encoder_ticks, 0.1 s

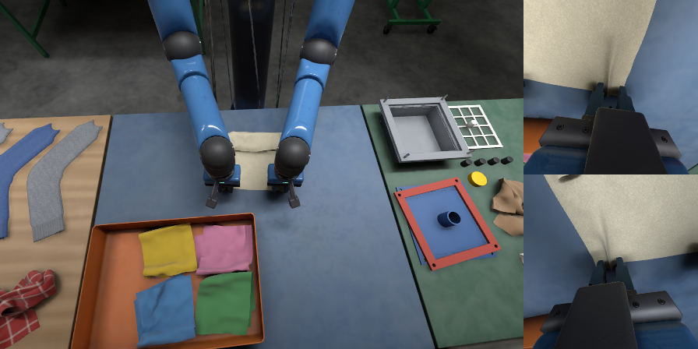R joints -20 14 80 0 -94 -159, 495 -63 13, 0 0 -100, 1 100 0, 21. L joints -15 11 84 0 -95 -166, 491 107 13, 1 0 -100, 1 100 0, 27. Torso joints 730. Base. Camera 738 10 704, -39 5 -92, 0 100 6
1818,2205,2961,2047,979,236,21,1879,2172,3007,2047,969,164,27,730,0,0,2048

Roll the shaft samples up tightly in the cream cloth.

1815,2207,2955,2047,983,238,16,1875,2176,2995,2047,970,167,17,730,0,0,2048
